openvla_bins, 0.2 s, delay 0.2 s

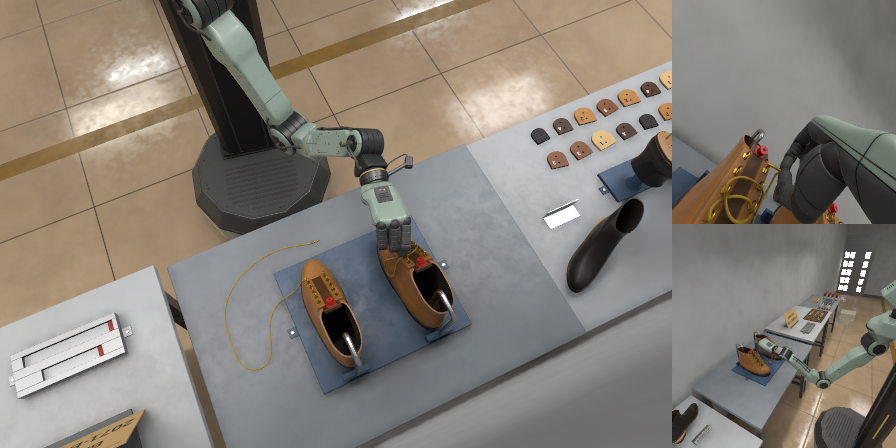R 137 68 1103, 12 92 37, 20 35 -92, 0, tips 22 48 128, 25 63 131, 9 54 76, -14 52 67. Camera 1236, -2 -39 -92

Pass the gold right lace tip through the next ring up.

133 126 137 128 128 128 1 128 128 128 128 128 128 128 128 128 128 128 128
